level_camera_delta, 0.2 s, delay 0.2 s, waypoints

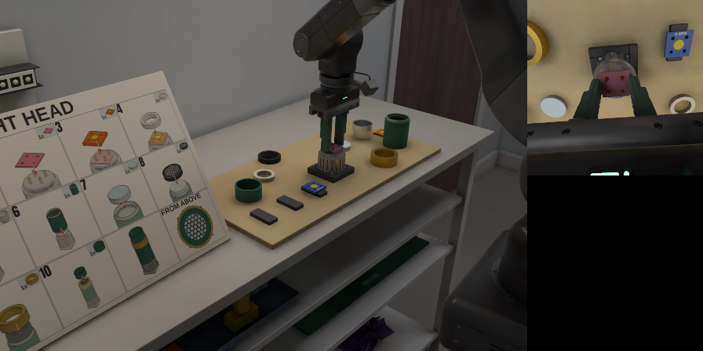R 147 475 1104, 0 100 0, -70 0 -71, 35. Base. Camera 560, 0 45 89, 100 0 0

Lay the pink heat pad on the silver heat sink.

R499504500500499500497 B500500500
